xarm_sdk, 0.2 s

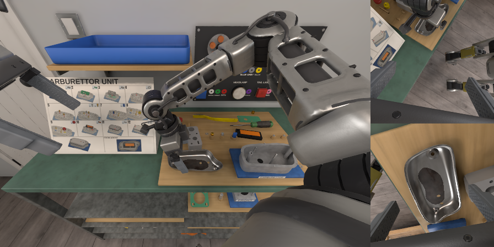R 351 -198 77, -19 -29 -94, 83 -56 0, 110. L 373 34 310, -11 -49 -87, -97 23 0, 110. Base. Head -33 40. Camera 111 -46 452, 64 -42 -64, -54 -84 0
right.set_servo_cartesian([351.0, -198.2, 77.4, 179.9, 20.2, 56.2])
right.set_gripper_position(850)
left.set_servo_cartesian([373.5, 33.8, 310.1, -179.9, -29.9, -103.1])
left.set_gripper_position(850)
base.move(0.0, 0.0, 0.0)
head.move(-33.0, 40.0)

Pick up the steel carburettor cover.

right.set_servo_cartesian([354.8, -196.0, 68.0, 179.9, 19.9, 56.0])
left.set_servo_cartesian([373.5, 33.9, 310.2, -179.9, -29.9, -103.1])
